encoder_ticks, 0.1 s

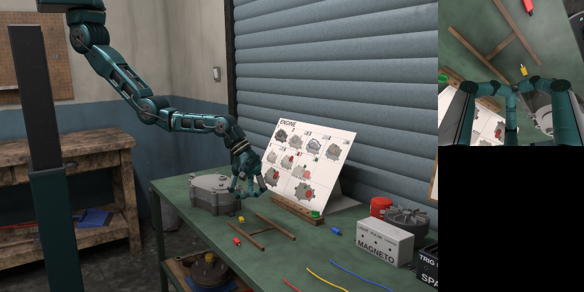R joints 52 38 50 -5 -49 -158, 443 -440 96, 13 9 -99, -36 93 3, 7, tips 0 -8 134, 19 11 137, -4 3 135. Torso joints 833. Base. Camera -109 -1333 520, 44 87 -24, 89 -46 -5
2640,2482,2612,1990,1490,256,7,0,-8,134,19,11,137,-4,3,135,833,0,0,2048

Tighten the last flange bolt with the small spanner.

2637,2473,2630,1988,1481,259,0,0,2,125,1,-4,125,11,-5,119,833,0,0,2048
